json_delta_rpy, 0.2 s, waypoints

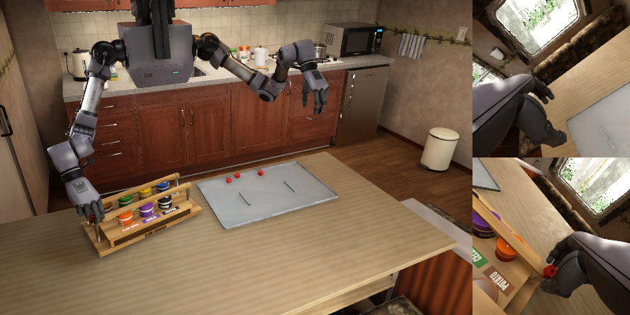R 549 -376 962, 0 -2 -100, 91 41 0, 32, tips 15 23 124, 23 70 125, 5 70 125, -11 40 66, -27 38 60. L 539 459 1214, 0 0 -100, -100 -1 0, 66, tips 15 -6 125, 24 -88 125, 5 -87 126, -11 -40 66, -27 -38 59. Base. Camera 1556 -330 1673, -80 37 -48, 42 91 1

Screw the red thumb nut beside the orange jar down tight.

{"right": {"position": {"x": 0.0, "y": -0.8, "z": 1.0}, "rotation": {"roll": 0.6, "pitch": 0.4, "yaw": 27.5}, "thumb": {"thumb_x": 0.1, "thumb_y": 0.1, "thumb_z": 0.0}, "index": {"index_x": 0.0, "index_y": 0.0, "index_z": -0.4}, "middle": {"middle_x": 0.0, "middle_y": -0.1, "middle_z": 0.0}, "ring": {"ring_x": -0.2, "ring_y": 0.0, "ring_z": 0.1}, "little": {"little_x": -0.1, "little_y": 0.4, "little_z": 0.1}}, "left": {"position": {"x": 0.0, "y": 0.2, "z": 0.1}, "rotation": {"roll": 0.1, "pitch": 0.0, "yaw": 0.0}, "thumb": {"thumb_x": 0.0, "thumb_y": 0.1, "thumb_z": -0.2}, "index": {"index_x": 0.3, "index_y": -0.6, "index_z": 0.0}, "middle": {"middle_x": 0.0, "middle_y": -0.1, "middle_z": -0.8}, "ring": {"ring_x": -0.4, "ring_y": 0.0, "ring_z": -0.8}, "little": {"little_x": -0.1, "little_y": -0.1, "little_z": 0.1}}, "base": {"forward": 0.0, "left": -0.1, "turn_left": 0.0}}
